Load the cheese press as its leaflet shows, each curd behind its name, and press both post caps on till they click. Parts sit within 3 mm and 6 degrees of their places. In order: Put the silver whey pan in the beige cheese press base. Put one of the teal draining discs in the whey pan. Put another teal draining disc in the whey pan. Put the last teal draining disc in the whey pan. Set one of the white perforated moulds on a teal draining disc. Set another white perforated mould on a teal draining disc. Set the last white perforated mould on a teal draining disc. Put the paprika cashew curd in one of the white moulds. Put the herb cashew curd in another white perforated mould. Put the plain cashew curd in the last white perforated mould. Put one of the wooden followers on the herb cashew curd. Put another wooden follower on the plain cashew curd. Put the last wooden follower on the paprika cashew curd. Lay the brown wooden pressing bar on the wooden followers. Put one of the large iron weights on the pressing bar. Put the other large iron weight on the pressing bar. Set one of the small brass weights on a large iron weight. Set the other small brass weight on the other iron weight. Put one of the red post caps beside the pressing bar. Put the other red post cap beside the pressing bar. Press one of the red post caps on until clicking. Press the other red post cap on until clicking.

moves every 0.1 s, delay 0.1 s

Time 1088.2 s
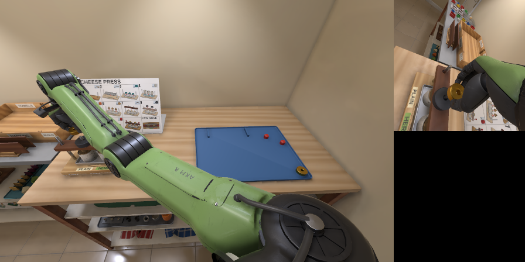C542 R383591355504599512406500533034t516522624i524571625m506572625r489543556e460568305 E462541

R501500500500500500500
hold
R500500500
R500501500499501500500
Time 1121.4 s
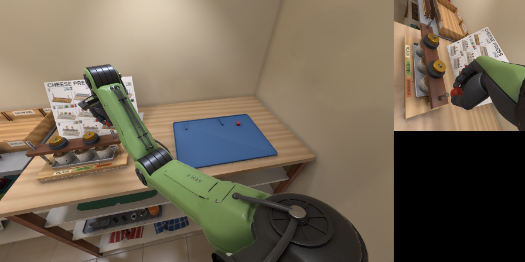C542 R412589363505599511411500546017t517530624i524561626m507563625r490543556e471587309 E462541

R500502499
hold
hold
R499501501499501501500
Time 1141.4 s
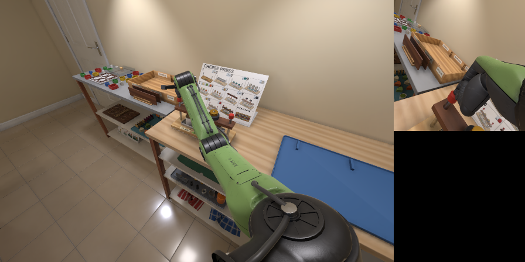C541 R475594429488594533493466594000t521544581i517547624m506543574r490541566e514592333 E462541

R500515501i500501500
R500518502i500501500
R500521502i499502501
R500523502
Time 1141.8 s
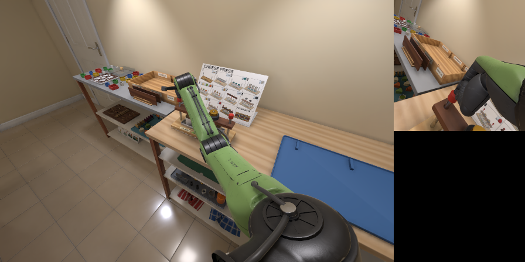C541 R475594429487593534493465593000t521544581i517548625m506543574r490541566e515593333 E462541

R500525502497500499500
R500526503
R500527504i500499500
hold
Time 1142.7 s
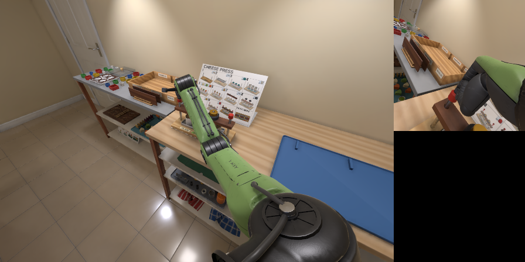C541 R475594429486592536493463593000t521544581i517550625m506543574r490541566e515594333 E462541

R499485498499502502500
R496476487500500502500i500496499
R494474474501499501500i500499500
R494485471500498500500i500501500
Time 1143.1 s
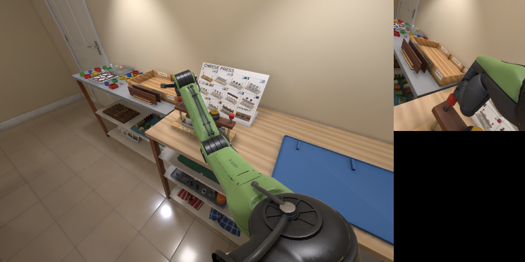C542 R475588424485592535494464593000t521543581i518545624m506543574r490541566e515594331 E462541

R495494479i500502501
R497500491i500502501
hold
R499499499i499502501
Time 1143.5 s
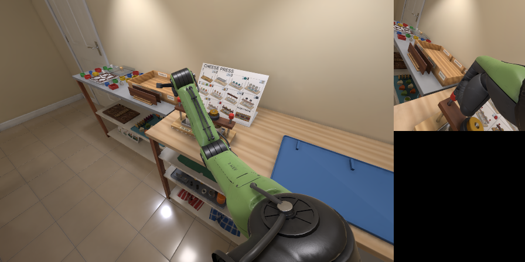C542 R473586417484592535493464593000t521544581i518546624m506543574r490541566e515597330 E462541

hold
hold
B500500492
B500500477
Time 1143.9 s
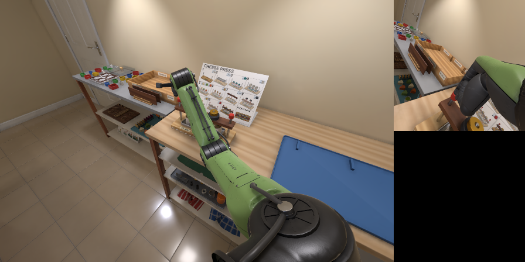C542 R473585417484592535493464593000t521544581i517547624m506543574r490541566e515597330 E462541

R501500500 B500500459
R503500500 B500500446
B500500436
R501500500 B500500429
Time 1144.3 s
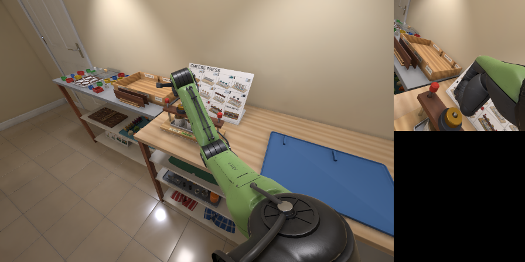C542 R474585417485592535493464593000t521544581i517547624m506543574r490541566e518597330 E462541

B500500427
B500500430
B500500438
B500500448
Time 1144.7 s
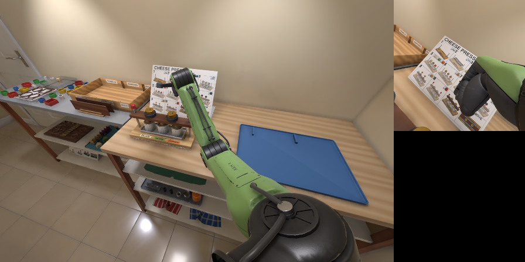C542 R474585417485592535493464593000t521544581i517547624m506543574r490541566e517597330 E462541

B500500462
R499500500 B500500478
R498500500
hold
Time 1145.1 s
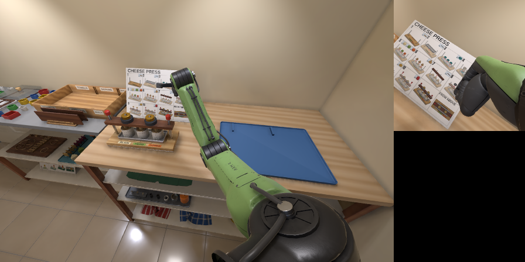C542 R473585417484592535493464593000t521544581i517547624m506543574r490541566e515596330 E462541

R499500499
hold
hold
hold
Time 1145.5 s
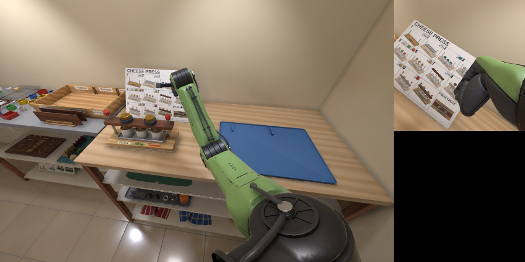C542 R473585417484592535493464593000t521544581i517547624m506543574r490541566e515597330 E462541

hold
R497500490500499500500
R494500478499498499500
R490501462499496498500
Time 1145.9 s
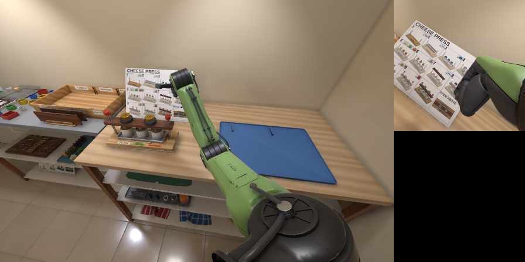C542 R472585412484593534492464593000t521544581i517547624m506543574r490541566e515599329 E462541

R488502451498494498500
R487504446498493498500
R487506449499492498500
R490511464499494499500
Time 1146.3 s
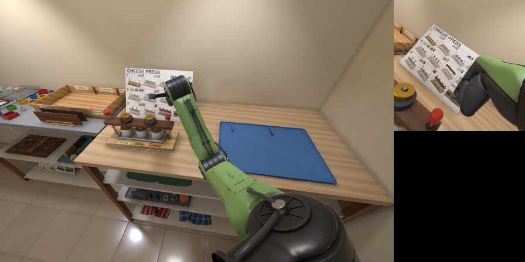C542 R468587392484593531482466592000t521544581i517547624m506543574r490541566e513607322 E462541

R495515481499497499500
R497511493
hold
hold
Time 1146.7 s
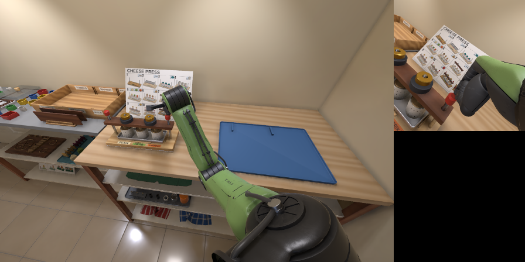C542 R466591387483594530479467592000t521544581i517547624m506543574r490541566e514611318 E462541

R499500499500500500500
R500501500
R500507501
R500513502
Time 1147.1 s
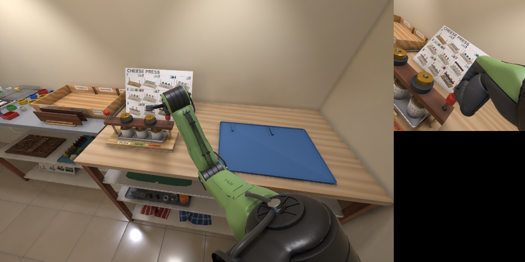C542 R466592387483594530479467592000t521544581i517547624m506543574r490541566e514612318 E462541

R500513501
R500510500499500499500
R500513501
R500516502i500501500
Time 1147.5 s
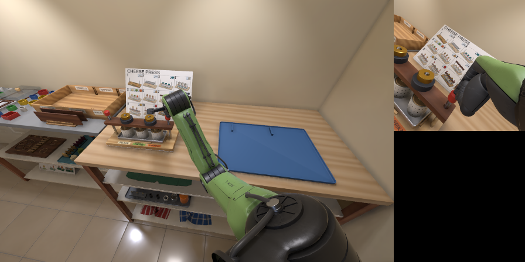C541 R466594388483593531478466591000t521544581i517548625m506543574r490541566e515613318 E462541

R500519502
R500520502
R500521503
R500522504
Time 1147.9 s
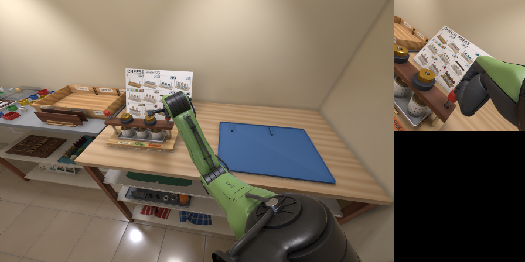C541 R466594388482593532479464591000t521544581i517549625m506543574r490541566e515614318 E462541

R500523504
hold
hold
R500503502497501500500
R501484499498502502500
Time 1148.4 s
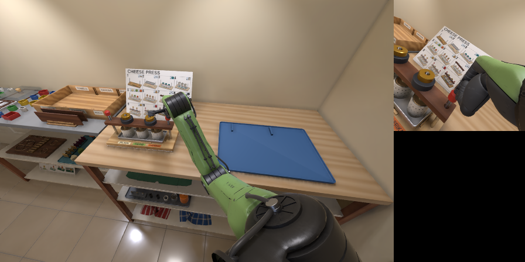C541 R466594388482593533479464591000t521544581i517549625m506543574r490541566e515614318 E462541

R503466495500502503500
R507456486i500501500
R510458478501501500500i500501500
R511466476500501500500i500501500
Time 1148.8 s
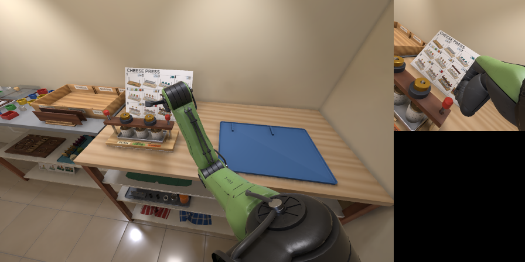C542 R468581383480592533482464591000t521543581i518546624m506543574r490541566e512607322 E462541

R510476481i500501500
R507484486i500501500
R504492492i499503501
hold
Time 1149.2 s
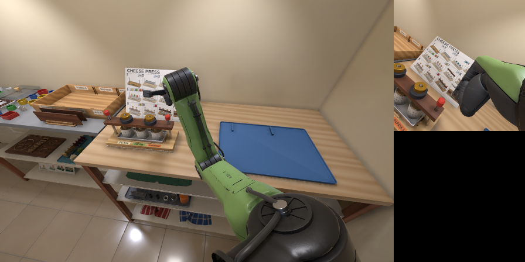C542 R472572375480592533483464592000t521543581i518545623m506543574r490541566e510603324 E462541

Ri500502501
Ri500502501
hold
hold
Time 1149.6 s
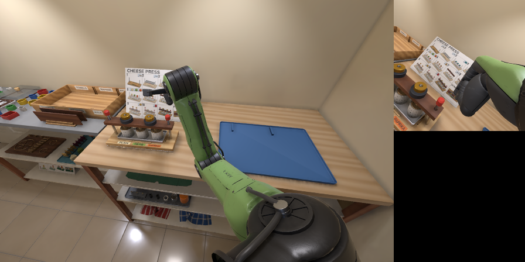C542 R472571375481592533483464592000t521544581i518547624m506543574r490541566e510603324 E462541

hold
R499501500
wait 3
Rt500501502i499504501m500500501
Rt499499517i498518504m500501511r500499505
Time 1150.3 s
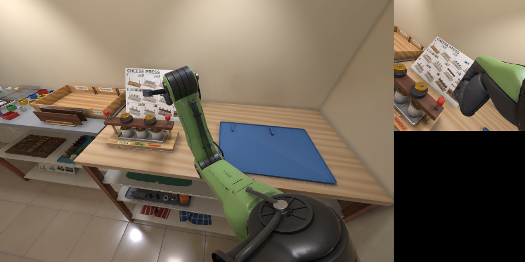C542 R472572375481593533483464592000t521544581i518548624m506543574r490541566e510603324 E462541

Rt496481537i498533504m499512532r500501525
Rt495458540i502547501m498539546r498527550
Rt495448523i502541496m498559536r498554549
Rt498464506i502526496m499549517r498562526
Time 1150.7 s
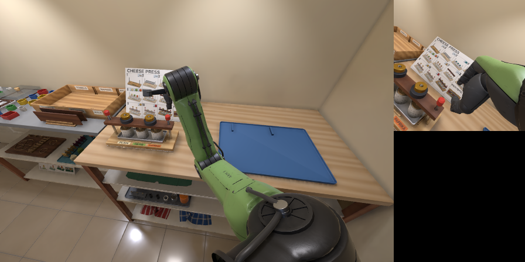C542 R472572375481593533483464592064t516506625i518592628m504580623r488565618e510603324 E462541

Rt499481498i503514497m500526502
Rm500508499r500517498
Rr500506499
Rm500501500
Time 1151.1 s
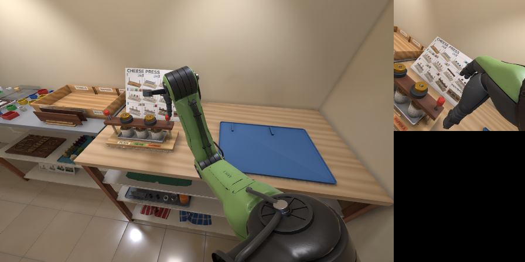C542 R472572375481593533483464592096t515488623i521605624m504606625r487606622e510603324 E462541

hold
hold
hold
hold
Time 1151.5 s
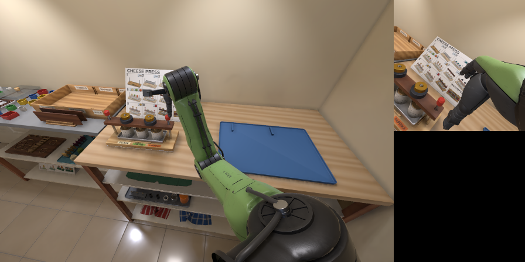C542 R472572375481593533483464592096t515488623i521606624m504606625r487607622e510603324 E462541

hold
hold
hold
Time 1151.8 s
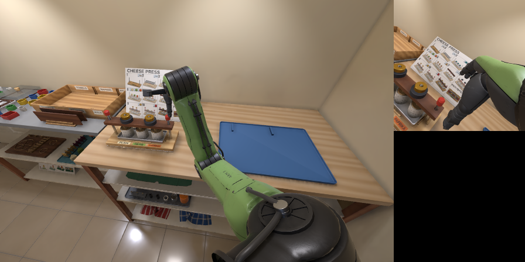C542 R472572375481593533483464592096t515488623i521606624m504606625r487607622e510603324 E462541

hold
hold
hold
hold
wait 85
done
